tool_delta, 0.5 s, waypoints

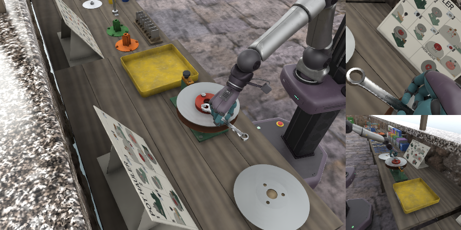R 189 762 676, 5 100 2, -75 5 -66, 5, tips 18 30 107, 19 58 109, 7 44 66, -10 42 59, -21 40 53. Base. Camera 1674, 1 73 68, 100 -1 0

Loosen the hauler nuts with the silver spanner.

R492502500500500501495t500502498i501494497m500500500r500499500l500499501 B500500500
